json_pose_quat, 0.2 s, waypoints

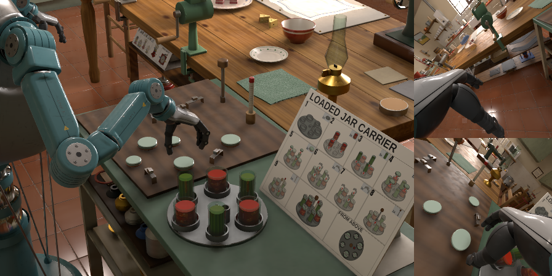R 379 -425 90, 0 -1 -100, 95 -32 0, 72, tips 15 3 124, 21 90 125, 4 90 125. L 436 333 137, 0 0 -100, -97 -23 0, 96, tips 15 12 123, 21 -106 124, 4 -106 125. Base. Camera -605 -1576 1036, 58 63 -52, 73 -68 -1
{"right": {"position": [0.379, -0.425, 0.090], "rotation": [0.002, 0.812, 0.584, -0.003], "gripper": 0.072, "thumb": [0.015, 0.003, 0.124], "index": [0.021, 0.090, 0.125], "middle": [0.004, 0.090, 0.125]}, "left": {"position": [0.436, 0.333, 0.137], "rotation": [0.000, -0.784, 0.621, -0.001], "gripper": 0.096, "thumb": [0.015, 0.012, 0.123], "index": [0.021, -0.106, 0.124], "middle": [0.004, -0.106, 0.125]}, "base": [0.000, 0.000, 0.000]}

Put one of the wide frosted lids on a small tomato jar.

{"right": {"position": [0.388, -0.407, 0.068], "rotation": [0.001, 0.797, 0.605, 0.001]}, "left": {"position": [0.435, 0.333, 0.137]}}
